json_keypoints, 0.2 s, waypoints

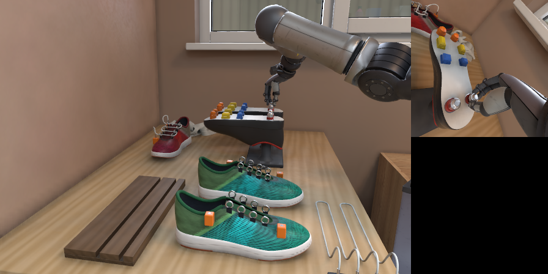R -147 -611 173, 0 0 -100, -31 -95 0, 12, tips 12 27 104, 20 52 105, 5 51 105, -8 34 54. Base. Camera 855 112 382, -66 -70 -27, -73 68 0
{"arm": {"points": [-147.0, -610.9, 292.9, -141.7, -595.7, 172.9, -151.4, -625.7, 172.8], "thumb": [12.1, 27.2, 104.3], "index": [20.0, 52.0, 105.0], "middle": [5.1, 50.5, 105.0], "ring": [-8.1, 33.8, 54.4]}, "base": [0.0, 0.0, 0.000]}

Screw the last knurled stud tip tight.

{"arm": {"points": [-146.0, -610.1, 293.1, -138.4, -603.6, 173.1, -153.2, -617.1, 173.1], "thumb": [13.6, 36.2, 102.4], "index": [19.2, 47.8, 104.0], "middle": [5.1, 47.5, 103.7], "ring": [-8.1, 33.8, 52.0]}, "base": [-0.1, 0.0, 0.000]}
